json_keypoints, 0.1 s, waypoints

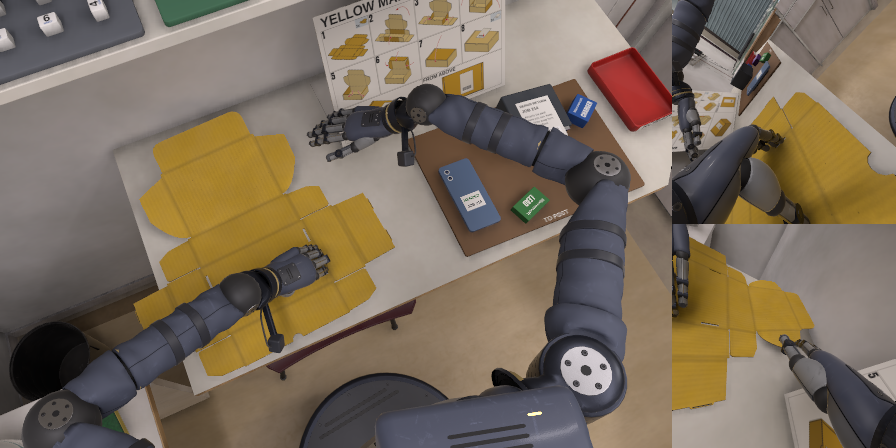R 623 -230 929, 3 4 -100, 64 76 5, 31, tips 62 100 75, 26 142 99, 4 151 104, -18 138 105, -38 118 91. L 455 6 873, 22 -4 -97, 4 100 -3, 96, tips 14 14 122, 21 -104 125, 4 -108 125, -13 -107 122, -28 -104 102. Base. Camera 173 81 1945, 31 -18 -94, -49 -87 0
{"right": {"points": [619.4, -234.5, 1048.7, 607.0, -249.0, 927.6, 639.9, -210.1, 930.3], "thumb": [62.1, 100.3, 75.0], "index": [26.2, 141.7, 98.8], "middle": [3.6, 150.9, 104.1], "ring": [-17.6, 137.6, 104.6], "little": [-38.4, 117.7, 90.7]}, "left": {"points": [428.0, 11.1, 990.2, 457.3, 64.2, 871.5, 452.1, -51.6, 875.2], "thumb": [14.2, 14.5, 122.2], "index": [20.8, -104.4, 124.5], "middle": [4.1, -107.9, 124.7], "ring": [-12.5, -106.9, 121.6], "little": [-28.1, -104.4, 102.2]}, "base": [0.0, 0.0, 0.000]}

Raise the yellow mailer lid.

{"right": {"points": [612.0, -225.9, 1013.7, 604.9, -233.3, 891.7, 639.6, -199.3, 897.4], "thumb": [55.7, 103.7, 75.2], "index": [26.9, 143.2, 97.0], "middle": [4.1, 152.1, 102.7], "ring": [-17.6, 144.6, 97.6], "little": [-39.4, 122.7, 84.7]}, "left": {"points": [430.8, 16.1, 972.4, 456.8, 64.2, 852.1, 453.1, -46.1, 858.0], "thumb": [23.2, -6.5, 127.1], "index": [20.8, -90.3, 128.0], "middle": [4.1, -106.6, 124.7]}}
